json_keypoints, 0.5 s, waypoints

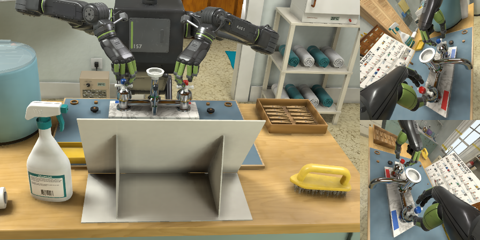R 490 -97 142, 0 1 -100, 71 70 1, 31, tips 15 24 125, 24 70 126, 6 70 125, -10 40 66, -22 39 60. L 491 108 142, 1 0 -100, -72 69 -1, 31, tips 15 -24 125, 24 -71 126, 6 -70 125, -10 -40 66, -21 -39 60. Base. Camera 1774 -72 744, -86 11 -50, 9 99 7
{"right": {"points": [490.0, -97.6, 262.4, 472.3, -114.8, 142.2, 508.5, -78.8, 142.6], "thumb": [14.8, 24.1, 124.6], "index": [23.6, 70.0, 125.7], "middle": [6.5, 70.3, 125.4], "ring": [-9.9, 40.1, 66.3], "little": [-21.6, 38.9, 59.9]}, "left": {"points": [490.1, 108.4, 262.4, 472.4, 125.7, 142.2, 509.5, 90.2, 142.6], "thumb": [14.7, -24.1, 124.5], "index": [23.7, -70.7, 125.7], "middle": [6.1, -70.1, 125.4], "ring": [-9.7, -40.1, 66.4], "little": [-21.4, -39.1, 59.9]}, "base": [0.0, 0.0, 0.000]}

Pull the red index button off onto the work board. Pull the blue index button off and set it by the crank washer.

{"right": {"points": [490.2, -97.0, 260.9, 479.4, -107.5, 140.8, 502.1, -85.0, 141.0], "thumb": [15.1, 33.5, 124.5], "index": [23.7, 58.2, 125.7], "middle": [6.5, 60.2, 125.4], "ring": [-10.0, 40.5, 66.0], "little": [-20.5, 39.0, 59.6]}, "left": {"points": [490.3, 108.9, 260.8, 479.5, 119.6, 140.7, 502.7, 97.3, 140.9], "thumb": [15.1, -33.5, 124.5], "index": [23.7, -58.9, 125.7], "middle": [6.1, -59.9, 125.4], "ring": [-9.7, -40.1, 66.6], "little": [-20.6, -38.8, 59.7]}}
